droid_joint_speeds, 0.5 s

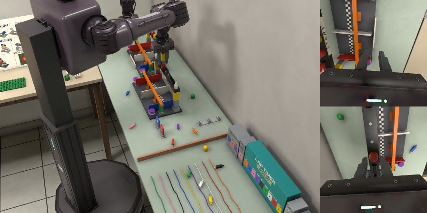R joints 95 15 -114 85 -68 7 92, 498 -46 974, 0 0 -100, -93 37 0, 30. L joints 99 42 -124 79 -64 12 14, 550 309 971, 0 0 -100, -92 38 0, 25. Torso joints 845. Base. Camera -514 -1220 1963, 49 59 -64, 75 -66 -3

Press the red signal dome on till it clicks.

[-0.04, -0.01, -0.02, -0.03, 0.03, -0.02, -0.02, 1.00, 0.00, -0.01, 0.00, -0.01, 0.00, 0.01, 0.00, 0.77, 0.000, 0.000, 0.000, 0.000]
